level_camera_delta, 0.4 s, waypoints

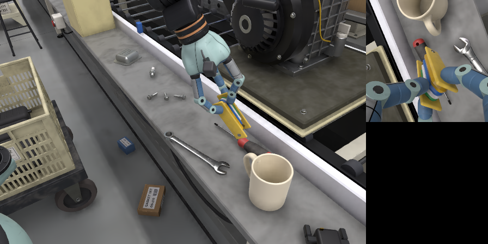R 68 339 473, 40 91 -11, -82 41 39, 22, tips 0 -6 143, 24 12 145, -21 10 145. Camera 521, -5 64 77, 100 7 0

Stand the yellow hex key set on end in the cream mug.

R540468437509529520486t500511494i463486476m537489476
